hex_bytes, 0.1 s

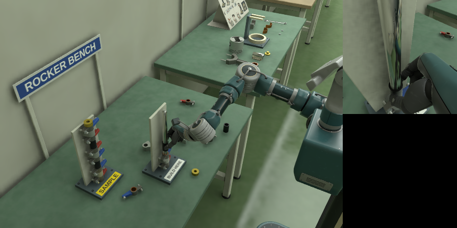R -23 937 971, -58 81 -6, -10 1 100, 12, tips 16 27 124, 16 64 126, 7 45 63, -10 43 56, -22 42 51. Base. Camera 1825, 0 63 78, 100 0 0

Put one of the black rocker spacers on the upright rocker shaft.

7D47FD840800800800FFF800800800800800800800800800800800800800800800800800800
